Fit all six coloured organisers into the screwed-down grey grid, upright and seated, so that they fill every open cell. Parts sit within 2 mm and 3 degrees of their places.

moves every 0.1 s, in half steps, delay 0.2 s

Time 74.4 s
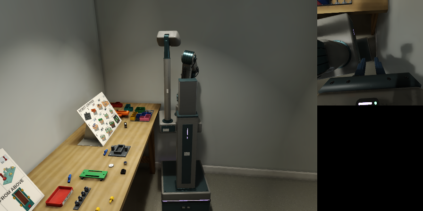C521 R553653732472596502506499600026e551559653

R357504491498450504500
R361506487498452504500
R361508485498452506500
R361510483498450508500
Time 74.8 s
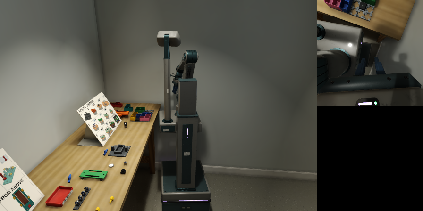C521 R520654729474596489464500593026e555556661

R361514483496450508500
R361516481494452506500
R361518479494452506500
R363520478494454506500
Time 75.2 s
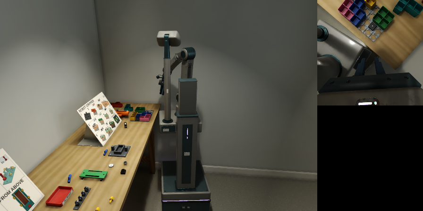C521 R495656726476595480436500577026e550554675

R365522480494454506500
R365524480494454506500
R365528482494456504500
R367530486494456504500
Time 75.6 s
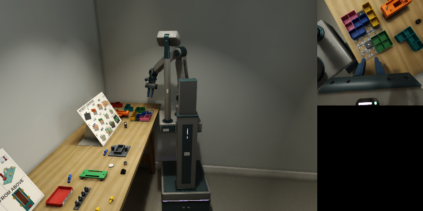C521 R463661721484593467411501545026e530556702

R368534494496458502500e385562571
R370542508500464502500e383572560
R379548522504472502500
R410544536506484502500
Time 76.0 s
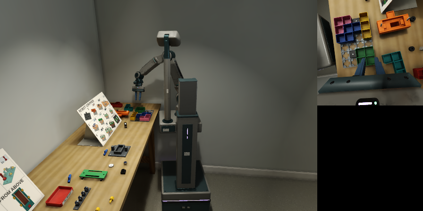C521 R439666718493592460402501518026e512565715

R444536543510496502500
R474524533508502502500
R487512519
R494504508502502500500
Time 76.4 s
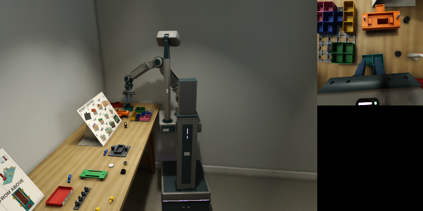C521 R419675724499593464400500504026e494578723

hold
hold
hold
hold
